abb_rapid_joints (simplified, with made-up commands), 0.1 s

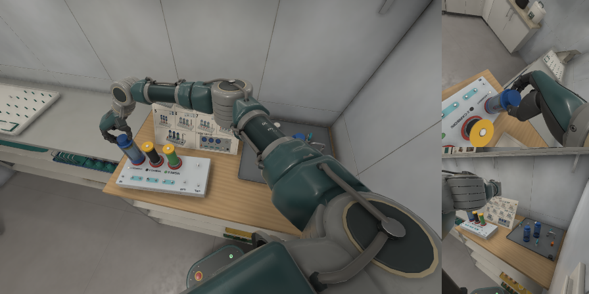R joints 77 10 -88 57 97 -50 -32, 641 119 210, 1 -1 -100, 31 95 -1, 33, tips 15 23 124, 24 71 125, 7 72 125, -10 40 62, -21 40 56. Torso joints 828. Base. Head -27 56. Camera 119 -34 737, 50 -25 -83, -45 -89 0
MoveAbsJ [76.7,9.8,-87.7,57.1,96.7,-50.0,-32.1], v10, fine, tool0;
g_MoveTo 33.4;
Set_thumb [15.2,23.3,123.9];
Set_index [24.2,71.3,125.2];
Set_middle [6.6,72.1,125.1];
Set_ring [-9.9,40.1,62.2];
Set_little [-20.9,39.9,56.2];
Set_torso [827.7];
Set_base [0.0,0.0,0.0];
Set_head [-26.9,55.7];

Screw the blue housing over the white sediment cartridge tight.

MoveAbsJ [79.8,12.1,-94.8,66.3,81.2,-42.5,2.5], v400, fine, tool0;
g_MoveTo 18.6;
Set_thumb [15.9,39.6,120.1];
Set_index [23.1,61.3,123.5];
Set_middle [6.4,63.1,122.2];
Set_ring [-9.9,40.1,59.2];
Set_little [-20.4,40.3,54.9];
Set_head [-26.8,55.7];
